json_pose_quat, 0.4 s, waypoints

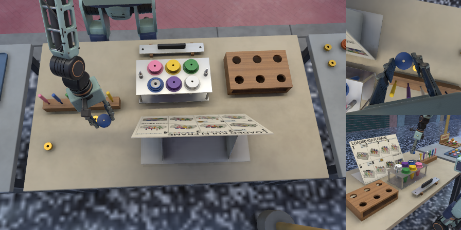R 567 -24 121, 22 10 -97, 44 -90 1, 48. Base. Camera 866 207 1022, -32 2 -95, 5 100 1
{"arm": {"position": [0.567, -0.024, 0.121], "rotation": [0.025, -0.967, -0.224, -0.121], "gripper": 0.048}, "base": [0.000, 0.000, 0.000]}

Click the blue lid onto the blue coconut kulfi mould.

{"arm": {"position": [0.480, 0.099, 0.155], "rotation": [0.046, -0.927, -0.355, -0.112], "gripper": 0.041}}
